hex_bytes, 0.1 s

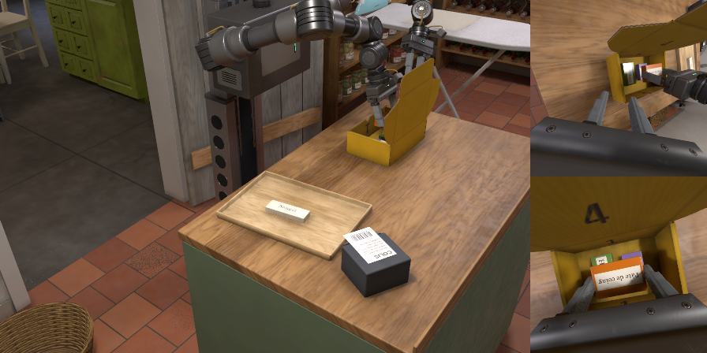R 367 815 1597, 25 94 -22, -65 0 -76, 83. L 477 734 1766, -19 82 -54, -82 -43 -38, 36. Base. Camera 920, -2 54 84, 100 4 0

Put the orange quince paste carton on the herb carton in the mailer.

7C976C8CA800800800472800800800800800800AB2800800800
